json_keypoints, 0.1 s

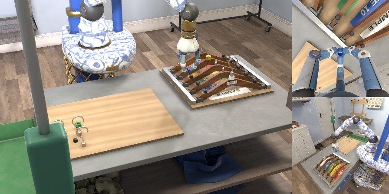R 449 310 136, -1 0 -100, 97 26 -1, 18, tips 0 -17 146, 15 8 146, -15 8 147. Base. Camera 1873 -360 921, -82 28 -51, 33 94 -2
{"arm": {"points": [449.9, 310.5, 255.7, 430.2, 305.0, 136.0, 466.9, 315.0, 135.5], "thumb": [0.0, -17.4, 146.2], "index": [14.6, 8.2, 146.3], "middle": [-14.7, 8.2, 146.7]}, "base": [0.0, 0.0, 0.000]}

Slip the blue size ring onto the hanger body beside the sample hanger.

{"arm": {"points": [451.7, 362.4, 262.4, 439.5, 357.9, 142.6, 461.3, 365.5, 142.3], "thumb": [0.0, -9.5, 142.9], "index": [3.3, 1.8, 141.0], "middle": [-3.4, 1.6, 141.2]}, "base": [-0.1, 0.1, 0.000]}
